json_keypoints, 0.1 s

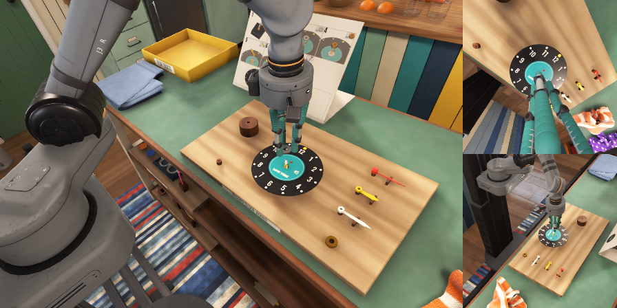R 521 -104 995, 1 0 -100, 100 0 1, 25. Base. Camera 152 -400 1452, 41 58 -70, 72 -68 -14
{"arm": {"points": [520.5, -104.2, 1115.2, 498.5, -103.9, 995.0, 543.9, -104.0, 995.3]}, "base": [0.0, 0.0, 0.000]}

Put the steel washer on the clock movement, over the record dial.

{"arm": {"points": [518.9, -105.4, 1110.1, 499.9, -105.2, 990.0, 539.4, -105.2, 990.3]}, "base": [0.0, 0.1, 0.000]}
